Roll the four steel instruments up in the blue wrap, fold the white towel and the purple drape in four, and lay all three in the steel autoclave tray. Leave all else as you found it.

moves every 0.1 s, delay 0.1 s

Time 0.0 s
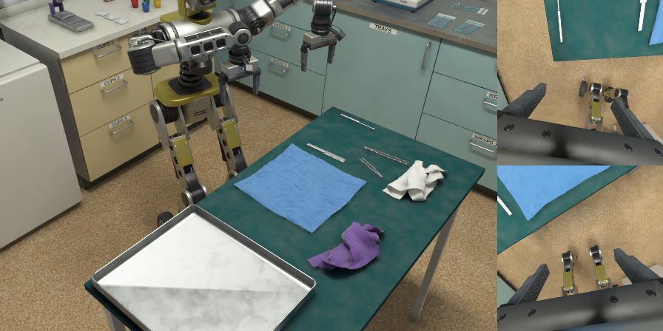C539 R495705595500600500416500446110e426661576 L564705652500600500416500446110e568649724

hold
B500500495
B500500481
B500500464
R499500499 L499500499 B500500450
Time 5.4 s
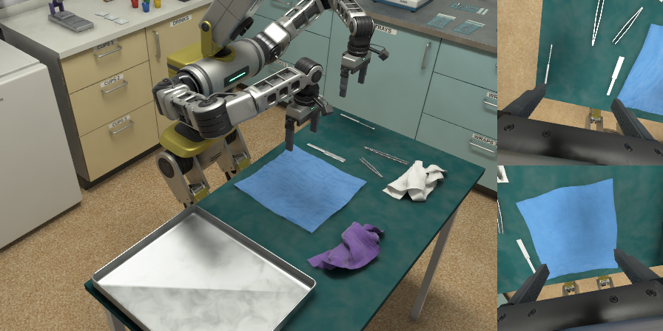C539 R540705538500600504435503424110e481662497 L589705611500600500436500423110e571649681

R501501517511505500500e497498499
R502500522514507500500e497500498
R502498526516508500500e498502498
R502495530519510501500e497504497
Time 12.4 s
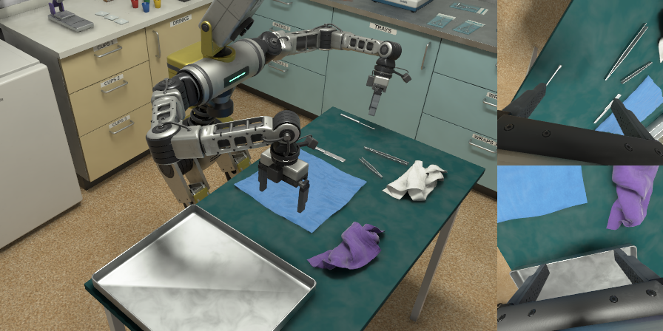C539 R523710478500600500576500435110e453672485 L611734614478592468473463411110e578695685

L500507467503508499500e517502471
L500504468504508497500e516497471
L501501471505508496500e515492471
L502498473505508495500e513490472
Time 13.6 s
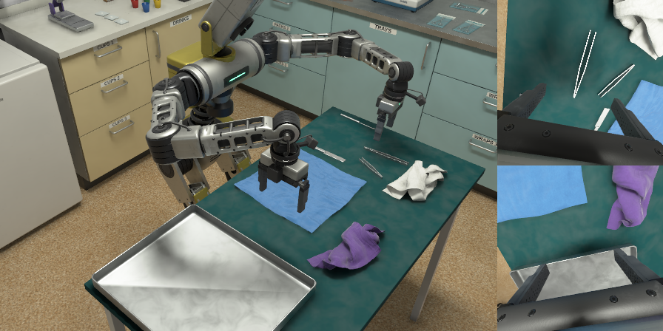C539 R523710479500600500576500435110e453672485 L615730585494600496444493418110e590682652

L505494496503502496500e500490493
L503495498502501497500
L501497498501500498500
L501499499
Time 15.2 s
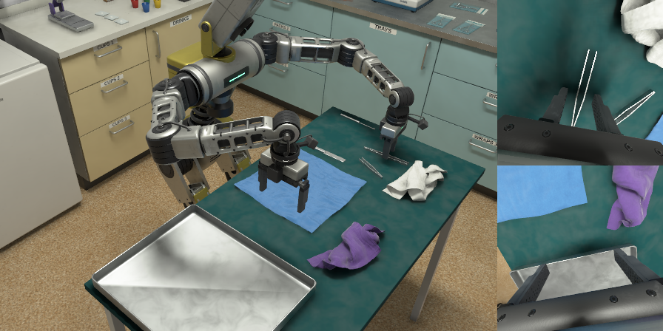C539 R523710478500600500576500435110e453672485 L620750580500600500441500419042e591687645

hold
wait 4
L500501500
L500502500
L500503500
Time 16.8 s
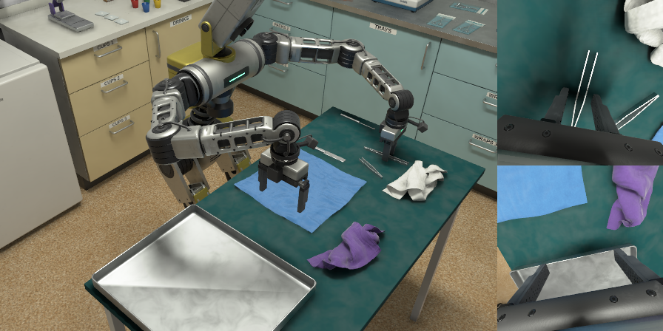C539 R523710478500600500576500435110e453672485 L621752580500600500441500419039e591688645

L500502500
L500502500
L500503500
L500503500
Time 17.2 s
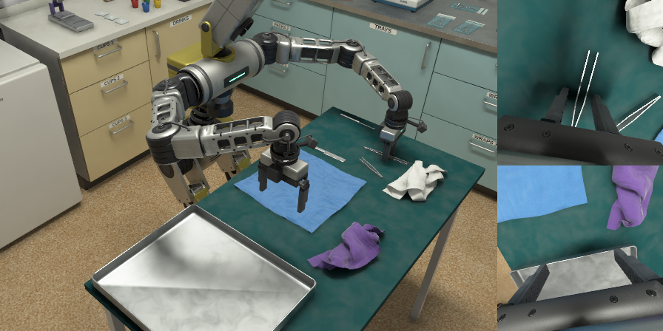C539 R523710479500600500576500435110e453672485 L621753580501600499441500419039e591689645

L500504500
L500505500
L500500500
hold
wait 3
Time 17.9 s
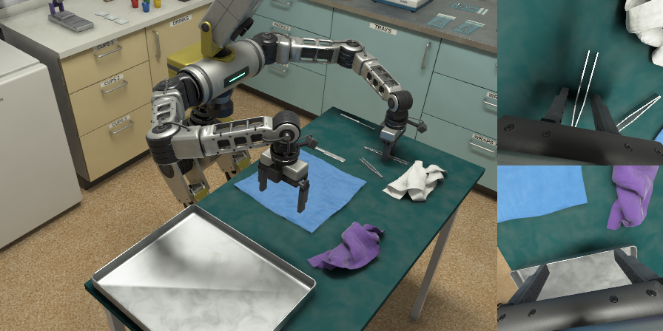C539 R523710478500600500576500435110e453672485 L621753580501600500441500419039e591689645

hold
L500500500500499500494
hold
L500500500501500500494
hold
L499500500500500501494
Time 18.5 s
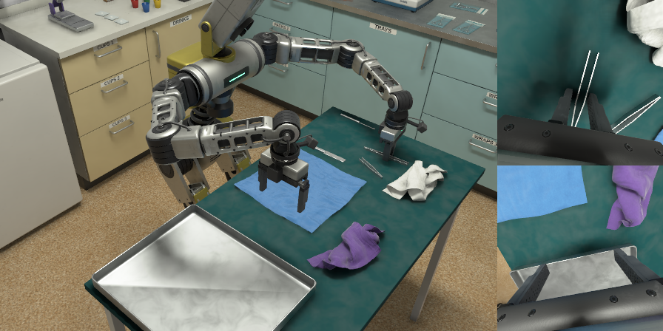C539 R523710478500600500576500435110e453672486 L621753580501600500441501419027e591689645

hold
L500500500500500500494
hold
L500500500500500500494
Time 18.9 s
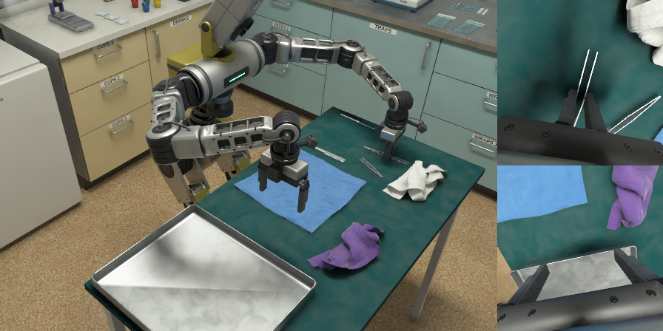C539 R523710478500600500576500435110e453672486 L620753580500600500442500419015e591689645

hold
L500498500
L499492499
L497485497
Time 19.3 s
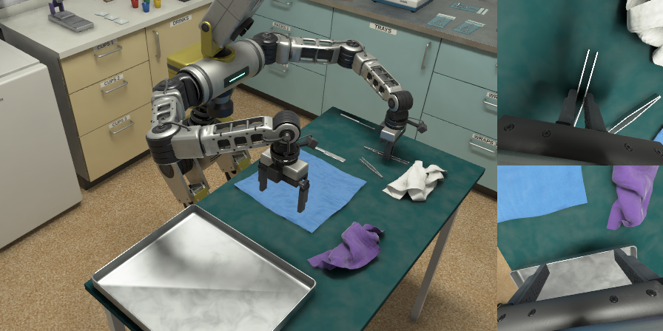C539 R523710478500600500576500435110e453672485 L620752580500600500442500419015e591688645

L497481497
L497481497
L494484496
L492486494500501500500
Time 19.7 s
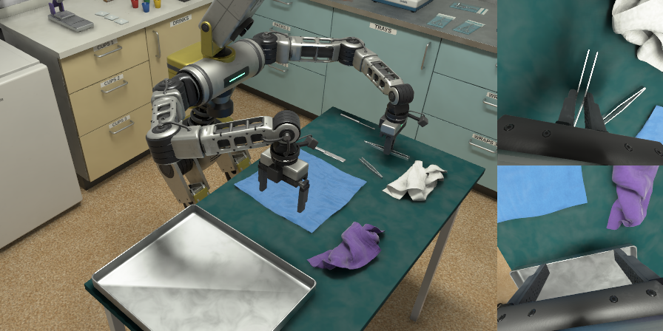C539 R523710478500600500576500435110e453672485 L619744578500600500442500419015e591685645

L488490491500507500500
L484495488500514500500
L481498485500516500500
L480500484500516500500
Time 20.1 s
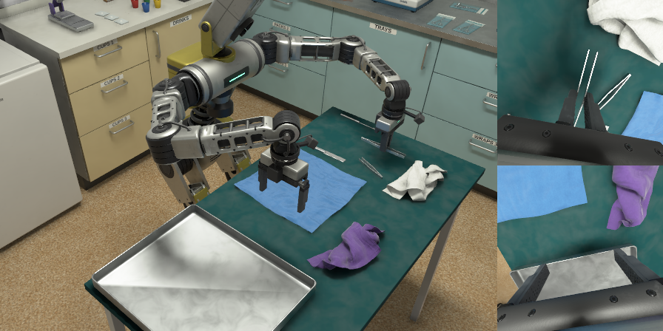C539 R523710478500600500576500435110e453672485 L613741574500600500431500428015e591685642

L479501485500516500500e501497490
L478501484500516500500
L478500484500516500500
L479501484500517501500
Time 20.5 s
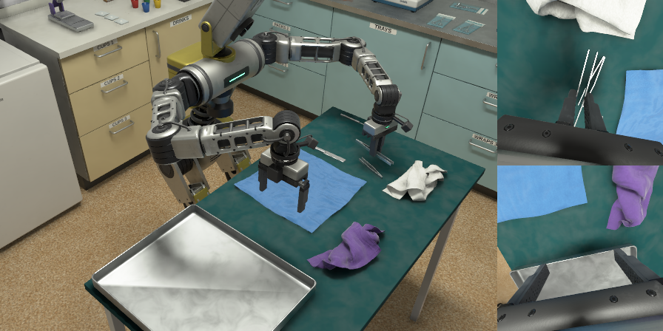C539 R523710478500600500576500435110e453672485 L603741567500600500415500447015e591684637

L479501484500517501500
L478501484500516500500
L478501484499516500500
L479501484499516500500
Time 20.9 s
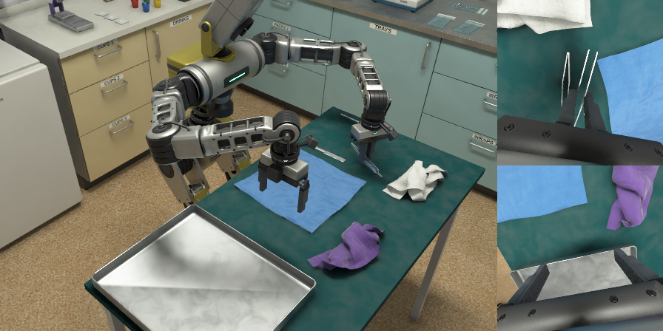C539 R523710478500600500576500435110e453672485 L593741560500600500404500471015e590685631

L479501484500516500500
L479501484500516500500e497496483
L479501484500516500500e496496484
L479500484500516500500
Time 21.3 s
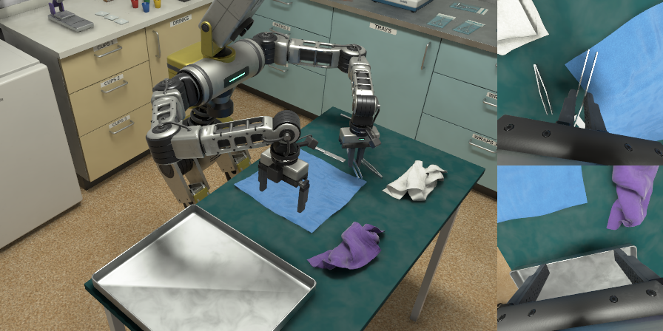C539 R523710478500600500576500435110e453672485 L585742554500600500400500492015e589684626

L478501484500516500500
L478501484500516500500
L479501484500516500500
L479501484500516500500
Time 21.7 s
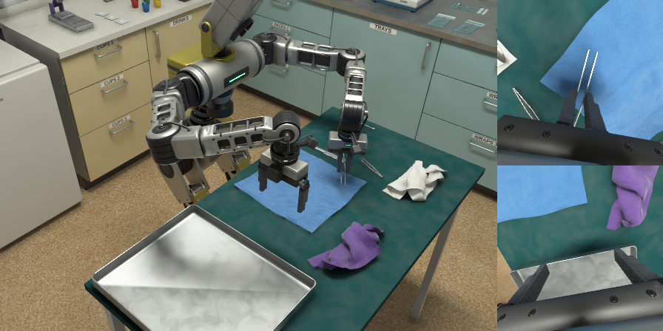C539 R523710478500600500576500435110e453672486 L574742546500600500402500521015e585685616

L479501484500517500500
L479500484499517500500
L479500484499516500500
L479501484500516500500
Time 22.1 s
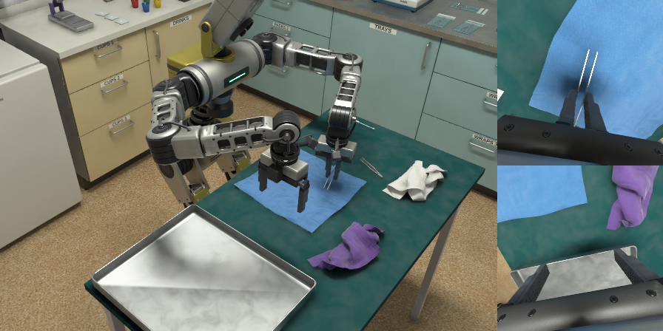C539 R523710478500600500576500435110e453672486 L564742539500600500411500545015e582685608

L481503485500516500500
L484505488500515500500
L488509492500509500500
L493513495e496504495
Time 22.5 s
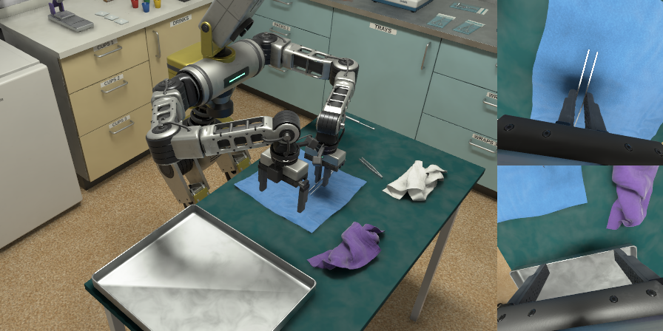C539 R523710478500600500576500435110e453672486 L556744533500600500423500564015e577687602

L497516498e498506498
L500517500e499507499
L500511500
L500503500
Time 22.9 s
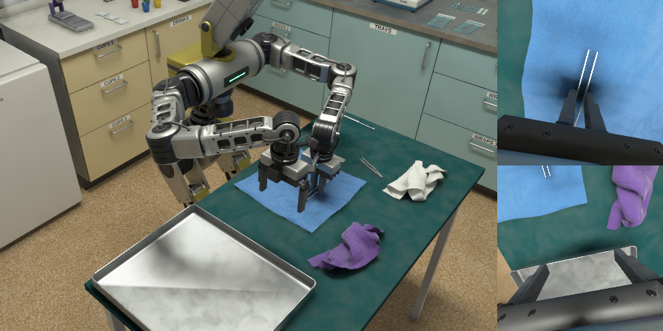C539 R523710478500600500576500435110e453672486 L555751532500600500424500565015e577689601

hold
hold
L500500500500500501513
L500501500
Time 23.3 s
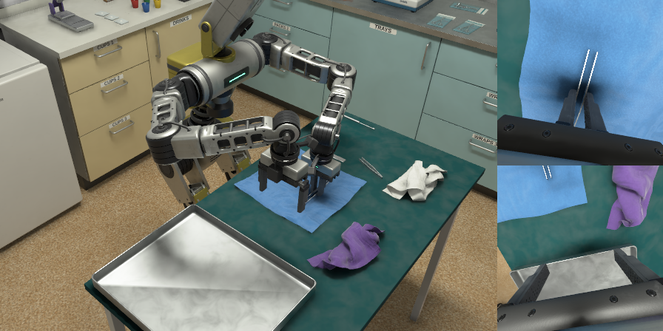C539 R523710478500600500576500435110e453672486 L555751532500600500424500565015e577689601

hold
L500501500
hold
L500500500500501500500
hold
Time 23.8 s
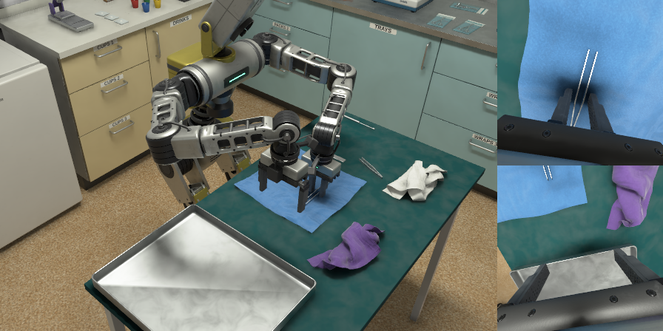C539 R523710478500600500576500435110e453672486 L555752532499600500424500565028e577690601

hold
L500492500
L501483501500499500503
L503481503
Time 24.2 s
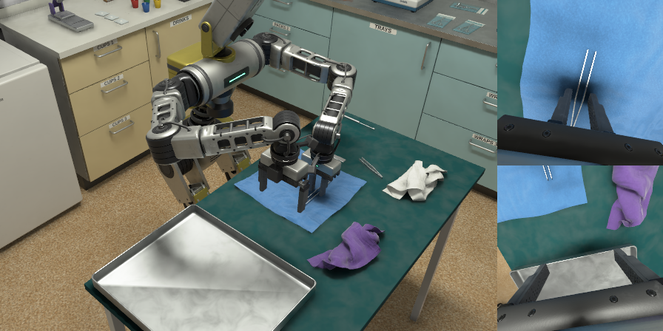C539 R523710478500600500576500435110e453672486 L555749532499600500424500565029e577689601

L505485505501499499500
L510490508501494499500
L515494510500488500500
L518497513500485500500
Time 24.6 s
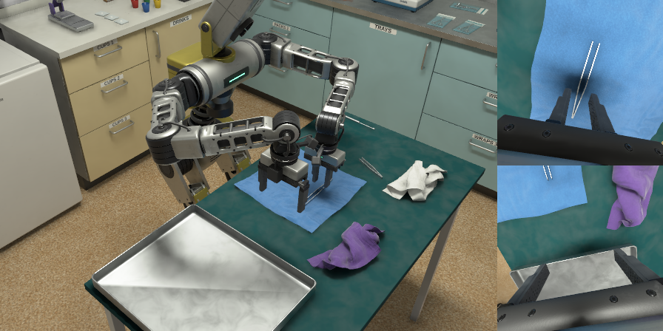C539 R523710478500600500576500435110e453672486 L560743536500600500418500557031e580686605

L520499514500484500503
L521500515500485500500
L521501515500485500500e509497519
L521500515500485500500
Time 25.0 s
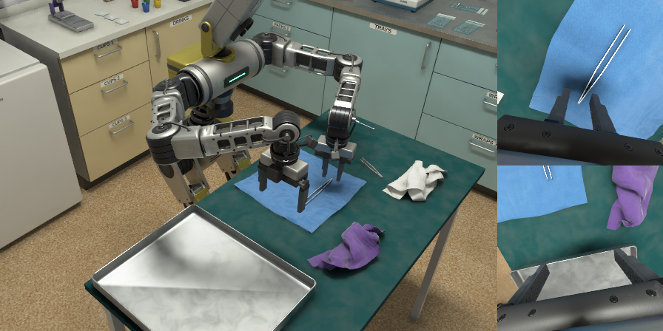C539 R523710478500600500576500435110e453672486 L569743542500600500407500536034e584685613

L521500515500485500500
L521500515500485500500
L521500515500485500503
L521500515500485500500
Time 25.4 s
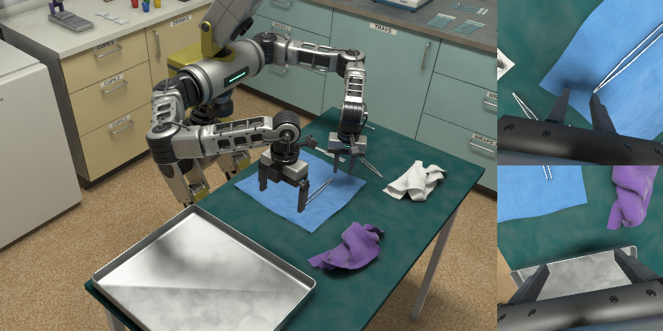C539 R523710478500600500576500435110e453672485 L578743549500600500401500513037e587685620

L521500514500485500500
L521500514500485500500
L521500515500485500500
L521500515500485500500
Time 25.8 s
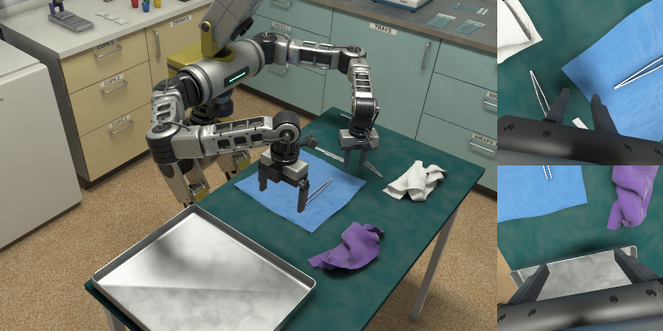C539 R523710478500600500576500435110e453672485 L588743555500600500400500490037e589686627

L521500515501485500503e503496513
L520500515501485500500
L520500514500485500500
L519501513500485500500
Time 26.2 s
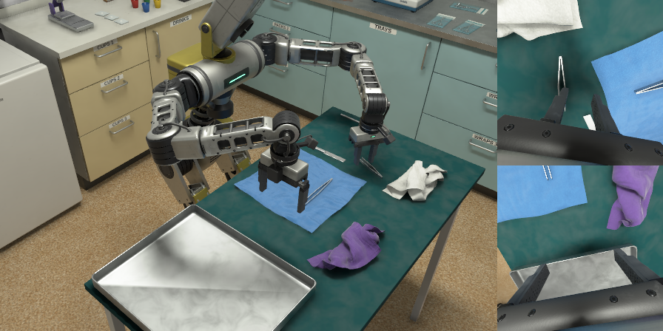C539 R523710478500600500576500435110e453673486 L597743562500600500406500467040e590685633

L516503511500486499500
L511506508500491499500
L507510505
L504512503
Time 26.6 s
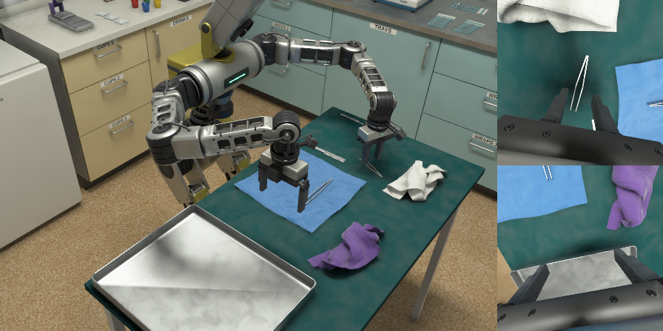C539 R523710478500600500576500435110e453673486 L602745565500600500411500454040e590686636

L501513501
hold
L499502499
hold
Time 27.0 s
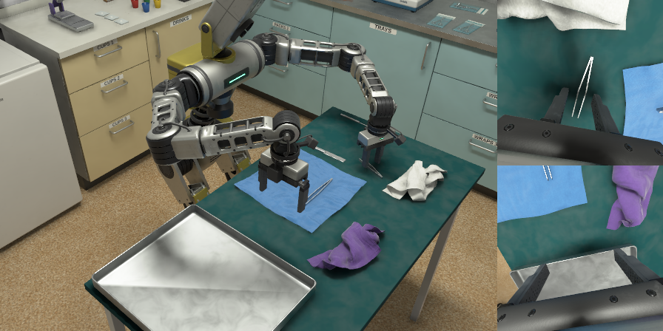C539 R523710478500600500576500435110e453673486 L603749565500600500411501454040e590688636

hold
L500504500500500501496
L499507500
L499508500500500500496
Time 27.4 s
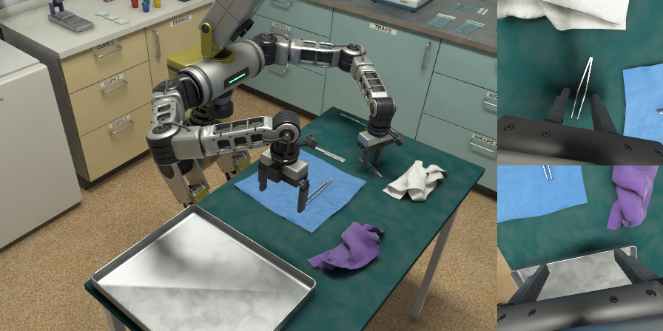C539 R523710478500600500576500435110e453673486 L603750565500600500411500454036e590689636

L500507500
L500505499
hold
L500500500
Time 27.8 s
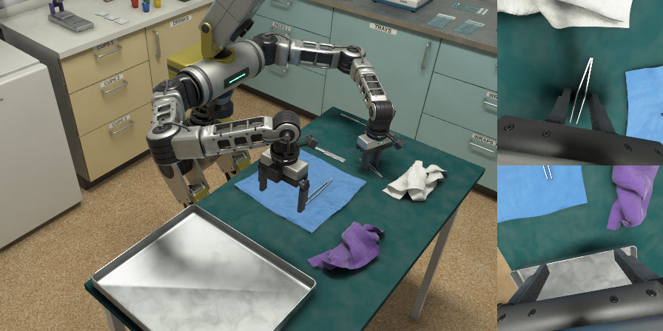C539 R523710478500600500576500435110e453673486 L602753565500600500411500454032e590690636

hold
L500500501500500500494
hold
L500500500500500500494
hold
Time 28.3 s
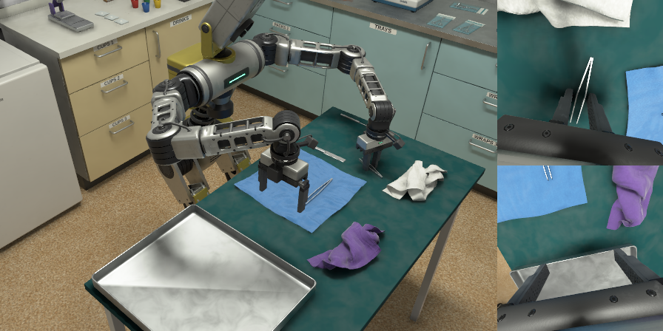C539 R523710478500600500576500435110e453673486 L602753565500600500411500454020e590690636

L500500500500500500494
hold
L500500500500500500494
hold
